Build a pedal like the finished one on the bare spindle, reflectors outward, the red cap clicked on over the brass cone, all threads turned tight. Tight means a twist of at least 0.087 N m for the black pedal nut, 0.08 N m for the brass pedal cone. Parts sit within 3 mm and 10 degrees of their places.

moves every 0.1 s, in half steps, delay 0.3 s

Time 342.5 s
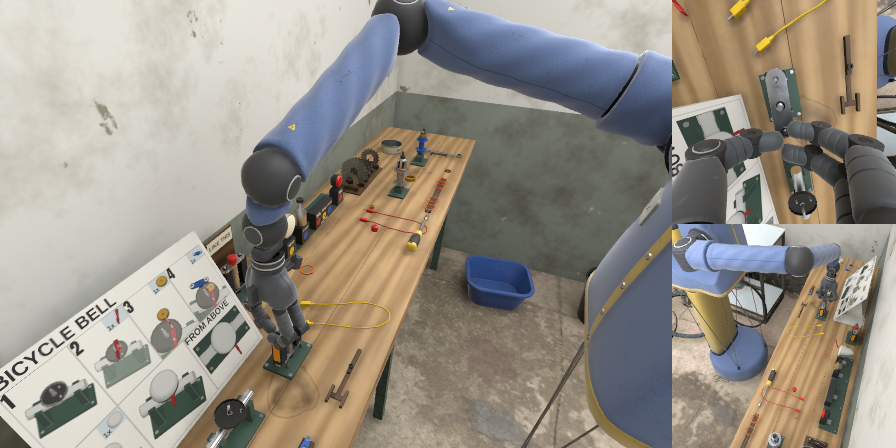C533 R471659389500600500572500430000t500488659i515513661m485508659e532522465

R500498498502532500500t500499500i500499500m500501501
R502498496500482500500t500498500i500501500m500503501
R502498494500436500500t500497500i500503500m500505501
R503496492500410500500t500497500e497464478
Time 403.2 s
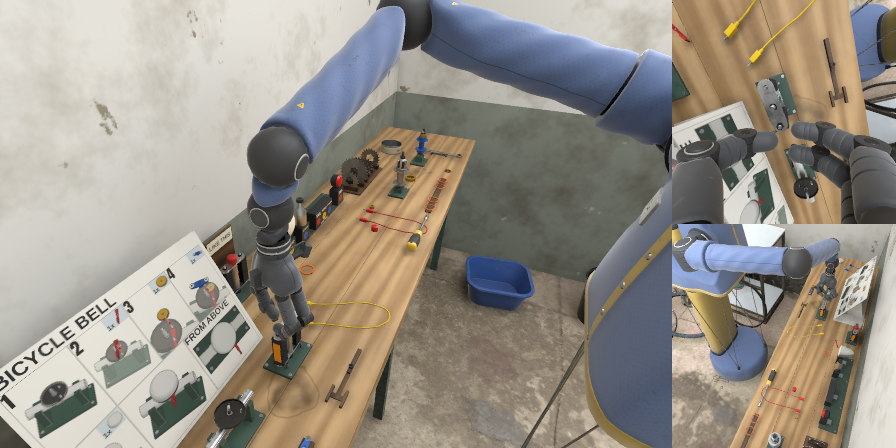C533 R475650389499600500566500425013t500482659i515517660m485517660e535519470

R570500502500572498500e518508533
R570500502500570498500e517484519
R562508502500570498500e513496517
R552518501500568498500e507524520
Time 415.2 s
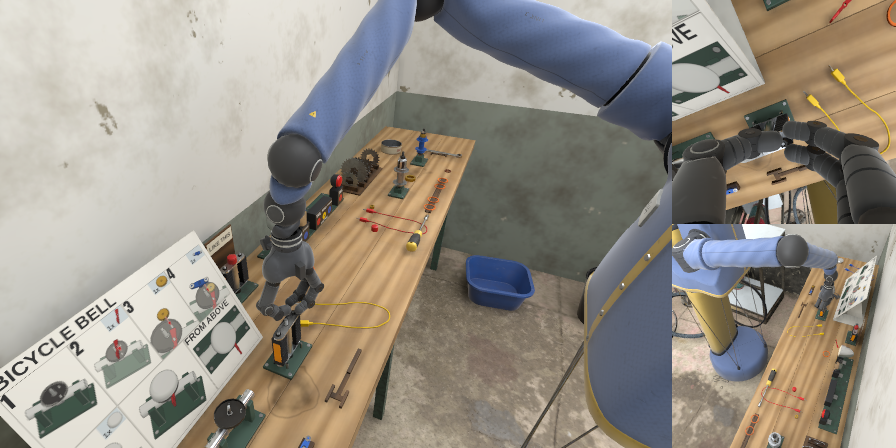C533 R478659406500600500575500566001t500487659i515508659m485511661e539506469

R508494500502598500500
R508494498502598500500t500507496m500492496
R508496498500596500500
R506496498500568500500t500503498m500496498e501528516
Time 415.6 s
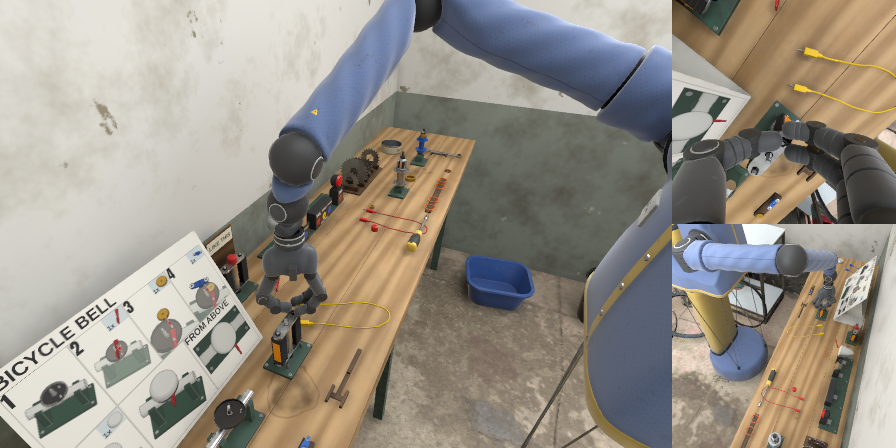C533 R479659407500600500599500513000t500486659i515506658m485511661e540512475

Rt500499500i500501501m500500499
R498496498500478500500t500498500i500503501m500501500
R496498498500434500500t500496500i500504500m500503499
R496498498500412500500t500497500i500504500e494468472
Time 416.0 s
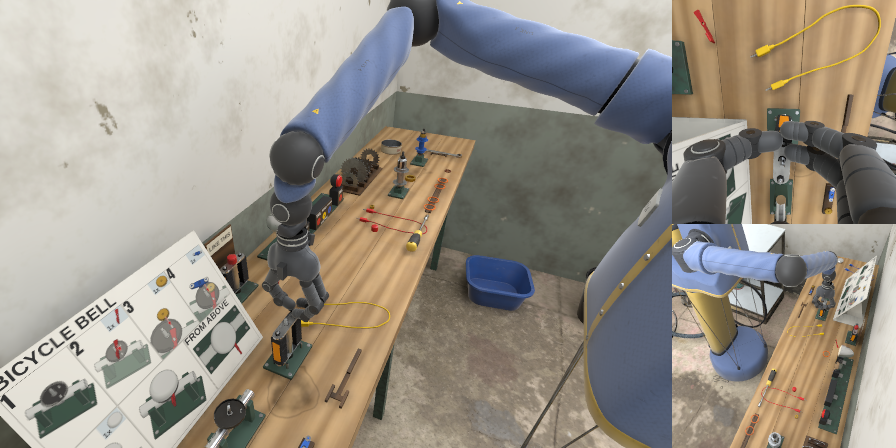C533 R480659406500600500590500456000t500487659i515505658m485512661e541519480

R494498496500404500500
R494496494500402500500t500506499i500498502m500495500
R496498494500404500500t500507499m500495500
R496498496500422502500m500495500e494472470
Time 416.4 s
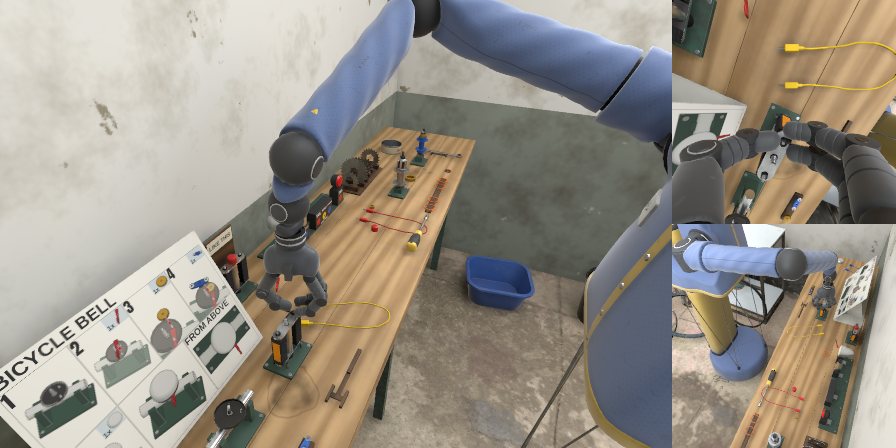C533 R479659407500600500600500505005t500484659i515509658m485514660e541514477

R502498498500492500500t500501499i500501500m500498498
R506496500500564500500t500502498i500500499m500496497
R508498501500592500500t500504496i500498498m500494496
R508498501500598500500t500506496i500497498e502542528
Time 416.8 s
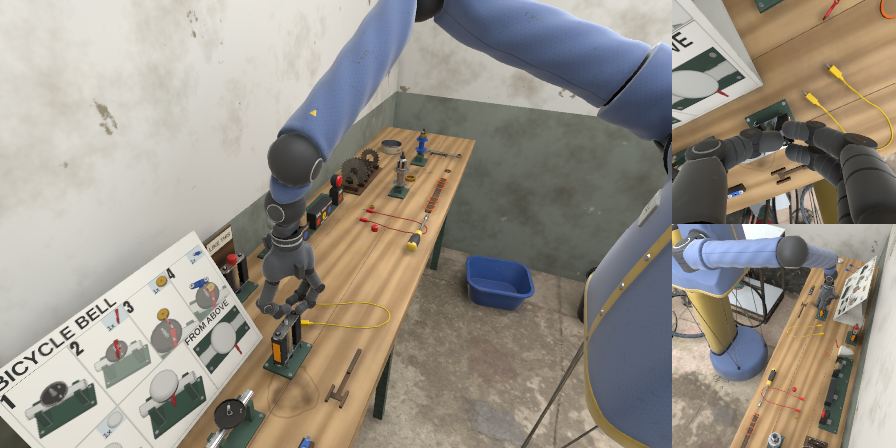C533 R478658406500600500579500561000t500488660i515507660m485512662e540507470

R508498498500598500500e501540524
R508498496500598500500i500498499m500493496e501542524
R506498496500572500500t500503498i500499500m500496498
R502498496500530500500t500499500i500501501m500499500
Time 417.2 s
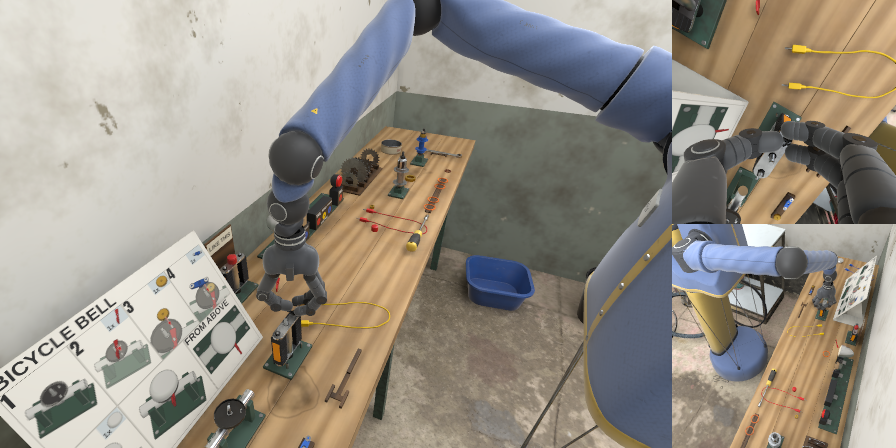C533 R479658407500600500600500506000t500487659i515506658m485512661e541513476

R500498498502484500500t500498500i500503501m500501500
R496498498502438500500t500497500i500505501m500503500
R494498498500412500500t500497500i500504500m500504500e495470476
R496498496500404500500i500505500m500502500
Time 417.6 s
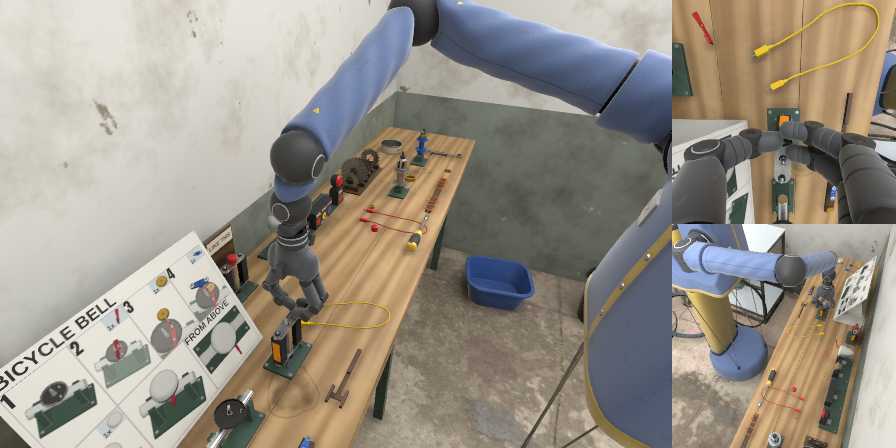C533 R480658406500600500590500457000t500487659i515505658m485512661e541519480

R496496496500402500500t500505499i500498501m500495499
R496498496500404500500t500506500e496468472
R494496494500416502500
R500498496500482500500t500500499i500501500m500499499
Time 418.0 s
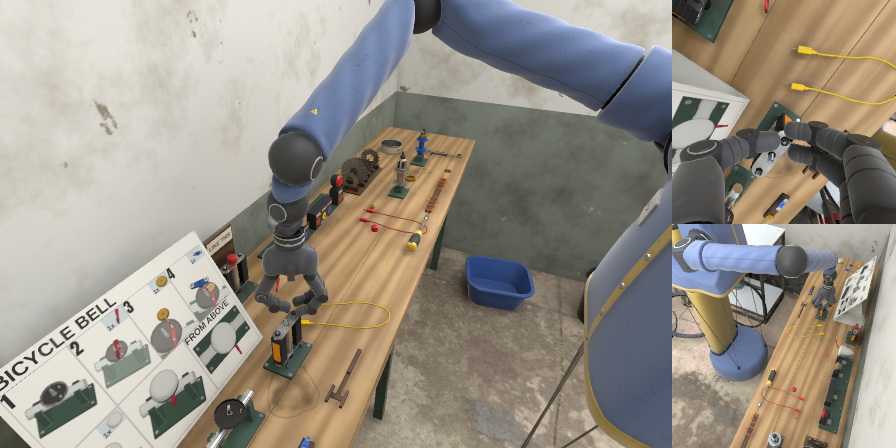C533 R479658406500600500599500513006t500484659i515509658m485515661e540513475

R506498500500558500500t500502497i500500499m500496497
R508498501500594500500t500504496i500499499m500495497e504538532
R508498501500600500500t500506496i500497498m500494497e502538526
R508498498500598500500e502540526
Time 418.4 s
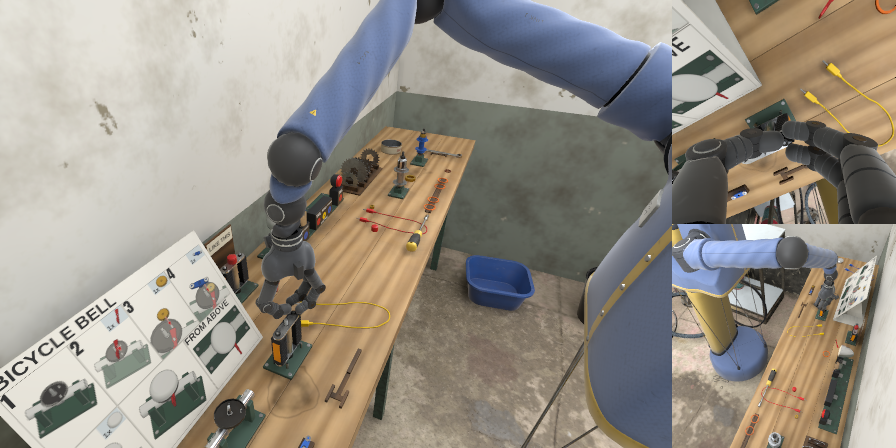C533 R478658406500600500582500558000t500488660i515507660m485513661e540508471

R508498496500596500500i500498499e501542524
R506498496500576500500t500503498m500496498
R504498496500534500500t500501500i500501501m500499500
R500498498502488500500t500498500i500503501m500501500
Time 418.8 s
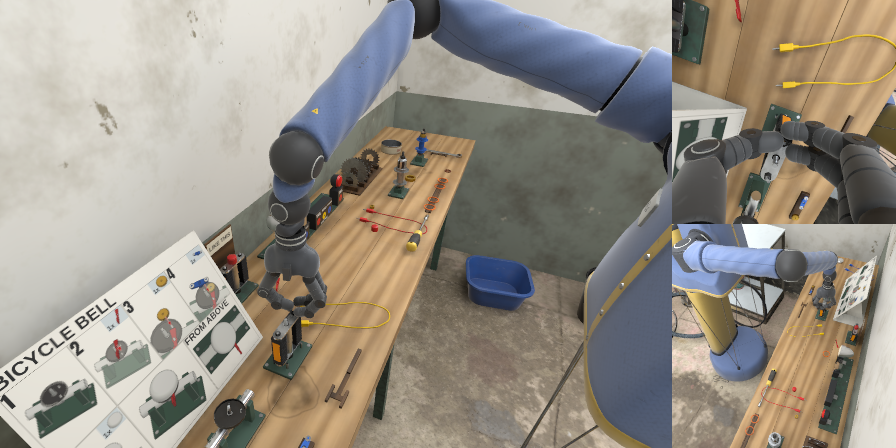C533 R480659406500600500598500479000t500488658i515505658m485513661e541515477

R496498498502442500500t500497500i500505501m500503500
R494498498500414500500e495474478
R496498496500404500500i500506501m500501500
R496496496500402500500e494466470
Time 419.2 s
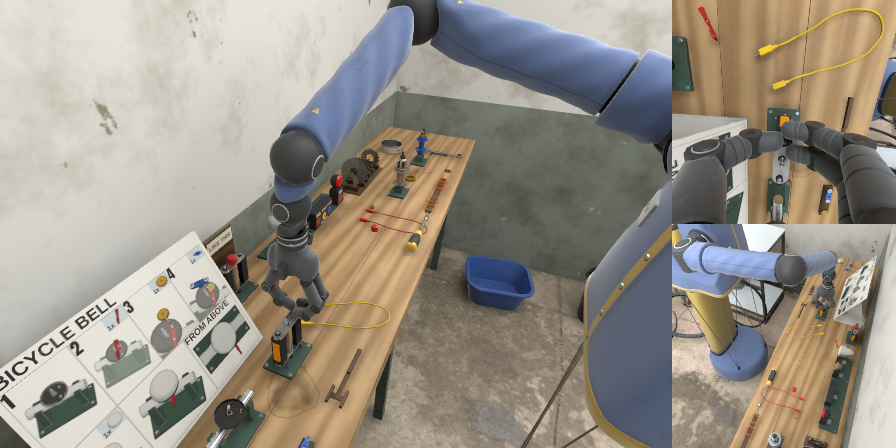C533 R480658406500600500594500467000t500487659i515506658m485513661e541519479

R496498496500404500500i500504501
R494496494500410500500
R498498494500442500500
R500498496500478502500
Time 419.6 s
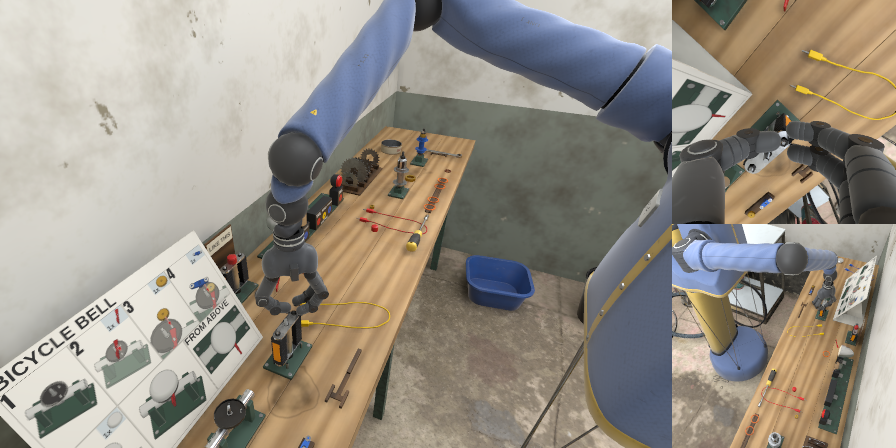C533 R478659406500600500592500539006t500485659i515512659m485515661e540511474

R502498498
hold
hold
hold
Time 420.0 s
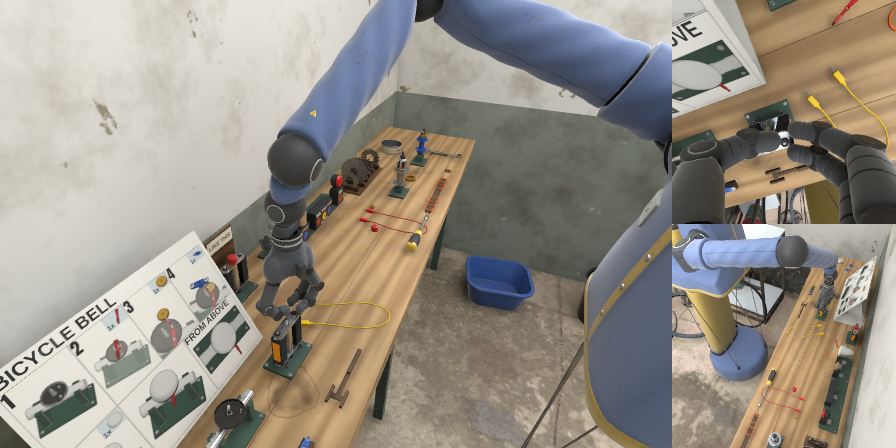C533 R478659406500600500573500568007t500485659i515514660m485515661e540507470

R502498496500498500500t500505500i500495500m500494499
R502498498500504500500e498502496
R504498502500540500500t500505500e501514510
R506498502500578500500t500500499i500501500m500499499
R508500501500596498500t500502498i500500499m500497498
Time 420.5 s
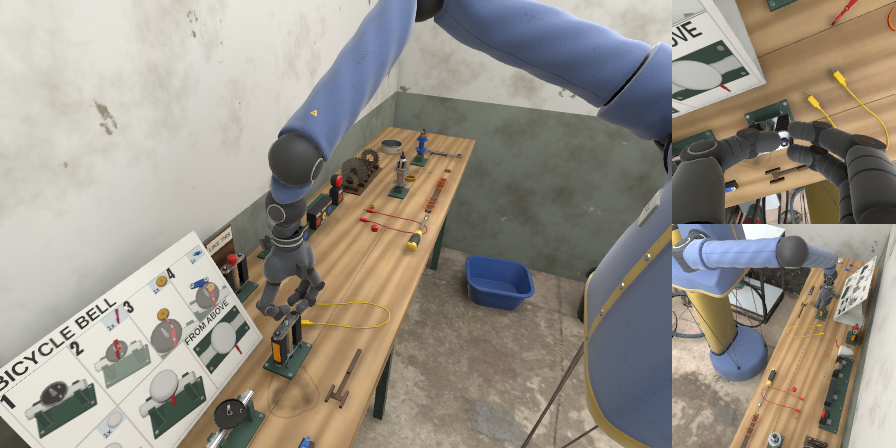C533 R478659406500600500573500568007t500485659i515514660m485515661e540507470

R508500501500598498500t500505496i500498498m500495497e502542530
R508498498500596500500t500507496i500496498e501538524
R508498496502596500500e501540524
R506498496502576500500t500503498i500499500m500497498e501532518
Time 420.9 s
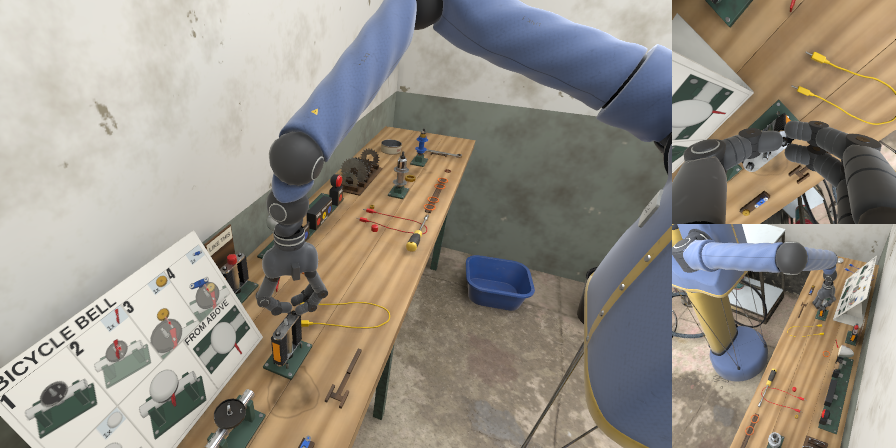C533 R479658407500600500594500535002t500487659i515510660m485512661e541512475

R502498496500534500500t500499500i500502501m500499500
R500498498500488500500t500498500i500504501m500501500
R496498498500442500500t500497500i500505501m500502500
R494498498500414500500t500497500e495470476
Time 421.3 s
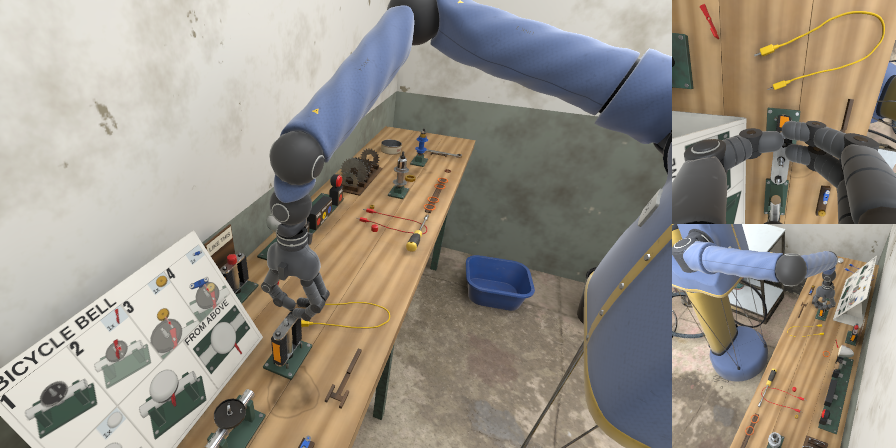C533 R480659407500600500593500463000t500488659i515507658m485513661e541519480

R496498496500406500500i500503501
R496496494502402502500t500504500i500499501m500497500
R496498496500404500500t500506500i500496501m500494500
R496496494500412500500e494470468
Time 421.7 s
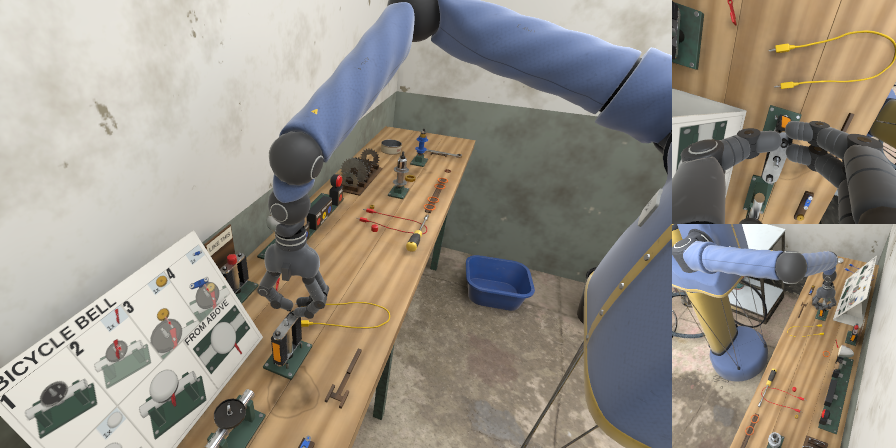C533 R479659407500600500600500492005t500485659i515511659m485514661e541515477

R500498498500476500500t500501499i500499500m500499499
R504498500500552500500t500502497i500500499m500497497
R506498502500590500500t500504496i500499498m500495496e504538532
R508498501500598500500t500506495i500497497m500494496
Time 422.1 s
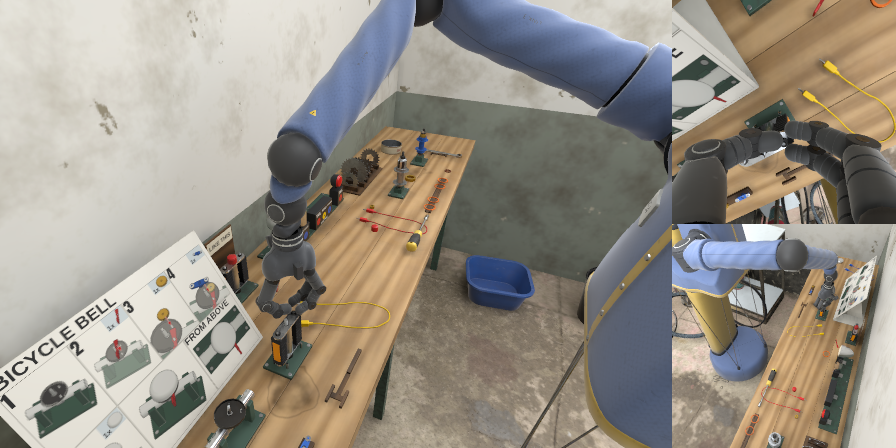C533 R478659406500600500580500560001t500487660i515509660m485512662e540508471

R508498498500598500500t500506496i500497498
R508498496500596500500t500507496e501538522
R508496496502580500500t500504498m500496498
R504496496502540500500t500501500i500501501m500499500
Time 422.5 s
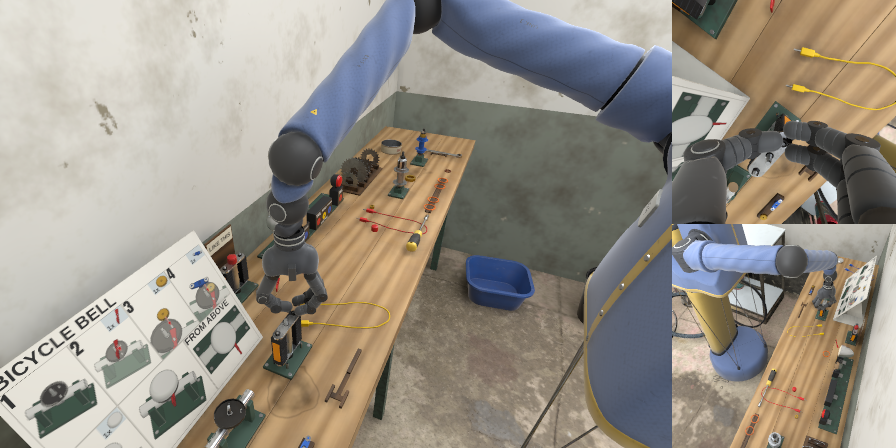C533 R479659407500600500598500518001t500487659i515509659m485512661e541514476

R500498498500492500500t500498500i500503501m500501500
R498498498500446500500t500496500i500504501m500502500
R496498498500416500500i500504500m500503500
R494498498500406500500t500498500i500504501m500502500e494466472
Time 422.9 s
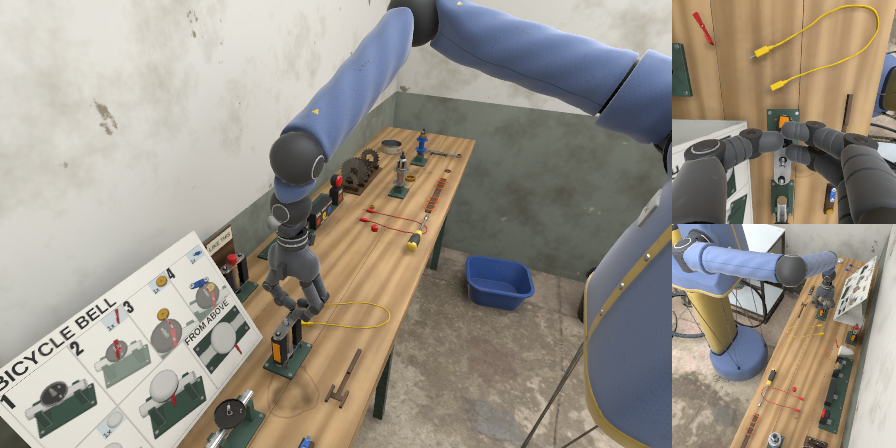C533 R480659406500600501590500456000t500488659i515506658m485513661e541519480

R494498496500402500500t500503500i500500502m500497499
R494496494500404500500t500506500i500497502m500494499
R496496494500412502500
R500498496500468502500t500502500i500496500m500498500
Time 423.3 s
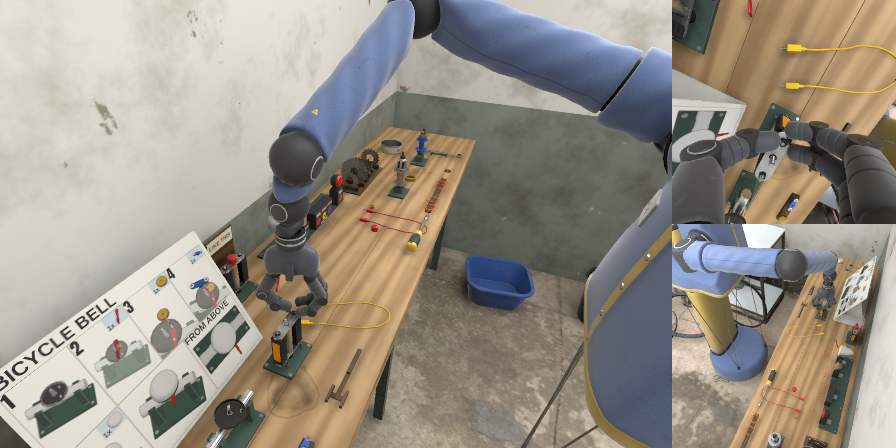C533 R479659407500600500600500509006t500484659i515511658m485515661e541514476

R504498500500546500500t500502498i500500499m500498498e501518514
R506498502500588500500t500504496i500499498m500496497
R508498500500598500500t500506495i500498497m500495496
R510498497500598500500e502542526
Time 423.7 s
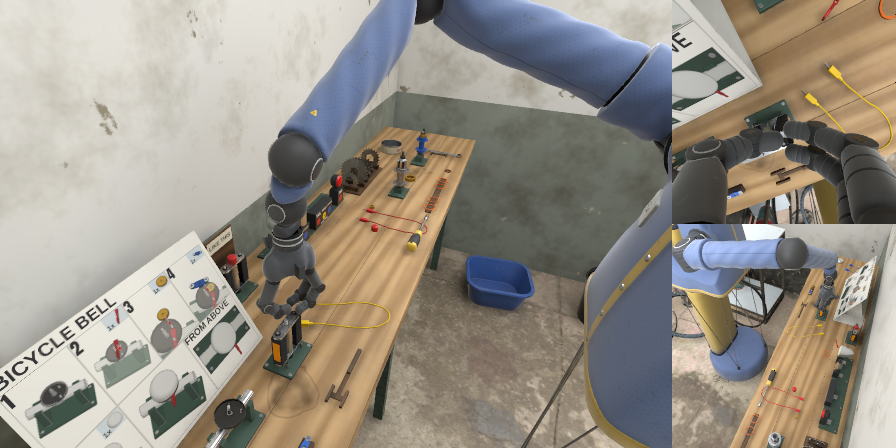C533 R478659406500600500581500559000t500488660i515508660m485512661e540508471

R508498498500596500500t500506496i500497499m500493497e501538522
R508498496500582500500e501534518
R504498496500546500500i500499500
hold
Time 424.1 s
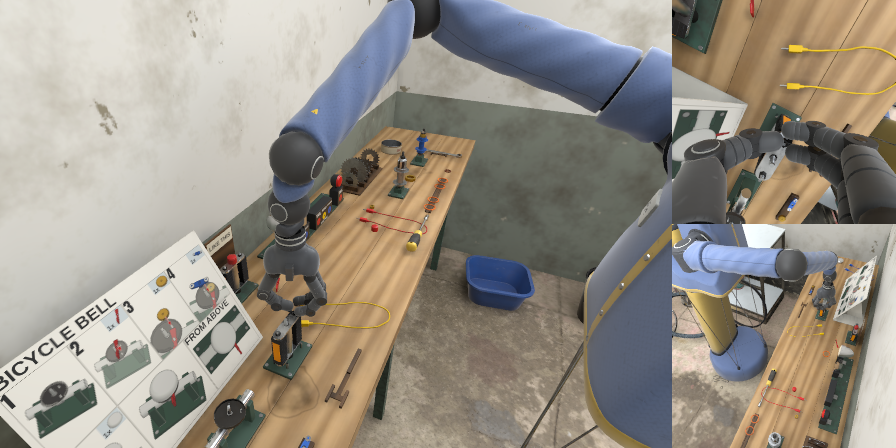C533 R479659407500600500600500491000t500488659i515506658m485513660e541516478

hold
Rt500506497
R500498498500490500500t500503499m500497499
R498498498500456500500t500499500m500501500
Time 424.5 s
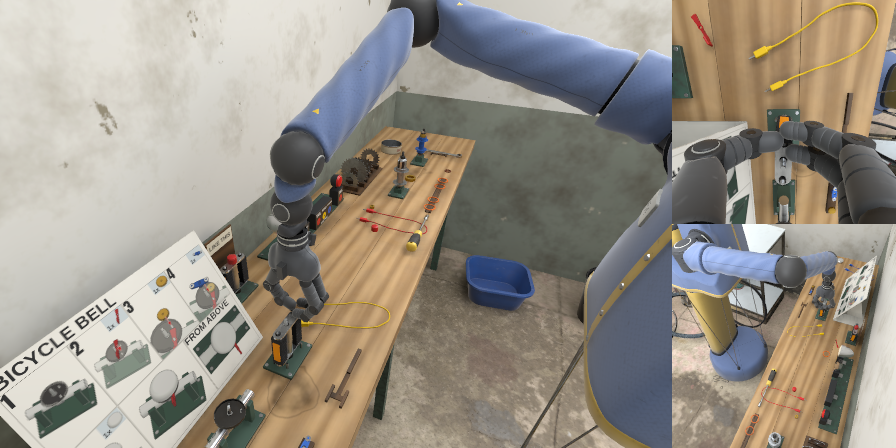C533 R480659407500600500589500454000t500488659i515504658m485513661e541520480

R496498498500422500500t500498500i500502500m500502500
R496498496502408500500t500496500i500504500m500503500e494466474
R496498494500404500500i500506501m500503500
R494496494500402500500t500506499i500501502m500494499
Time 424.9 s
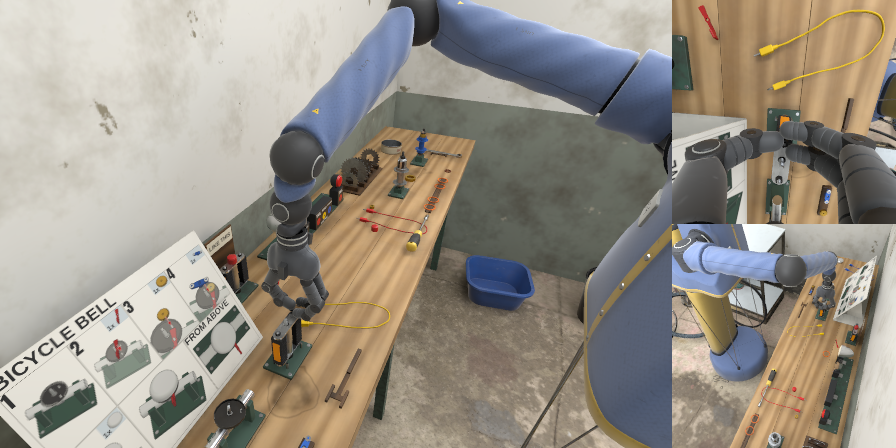C533 R480659407500600500592500462000t500488659i515505658m485513661e541518480

R496498496500406500500t500506499i500499502m500494499e494466468
R498498496500446502500t500506500
R504498500500522500500t500501499i500501501m500498499
R508498501500580500500t500503497i500500499m500496497
